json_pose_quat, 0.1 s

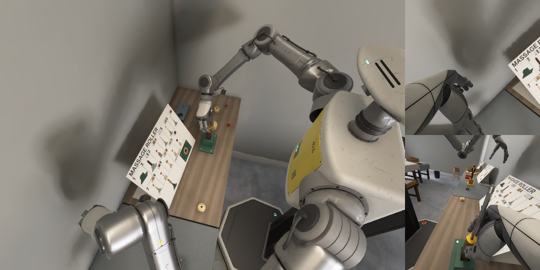R 511 -220 150, -35 4 -93, 12 99 0, 32, tips 15 26 134, 26 75 136, 6 74 136, -11 44 71. L 582 397 340, 0 0 -100, -100 0 0, 104, tips 9 10 133, 25 -112 135, 7 -113 135, -11 -113 131. Base. Camera 304 431 982, 21 -56 -80, -92 -40 4
{"right": {"position": [0.511, -0.220, 0.150], "rotation": [0.180, -0.058, -0.982, -0.012], "gripper": 0.032, "thumb": [0.015, 0.026, 0.134], "index": [0.026, 0.075, 0.136], "middle": [0.006, 0.074, 0.136], "ring": [-0.011, 0.044, 0.071]}, "left": {"position": [0.582, 0.397, 0.340], "rotation": [0.001, 0.707, -0.707, -0.001], "gripper": 0.104, "thumb": [0.009, 0.010, 0.133], "index": [0.025, -0.112, 0.135], "middle": [0.007, -0.113, 0.135], "ring": [-0.011, -0.113, 0.131]}, "base": [0.000, 0.000, 0.000]}

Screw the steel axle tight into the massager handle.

{"right": {"position": [0.511, -0.220, 0.151], "rotation": [0.180, 0.190, -0.964, 0.036], "thumb": [0.014, 0.026, 0.134], "index": [0.026, 0.074, 0.136], "ring": [-0.011, 0.044, 0.070]}, "left": {"position": [0.582, 0.398, 0.340], "rotation": [0.002, 0.707, -0.707, 0.000]}}
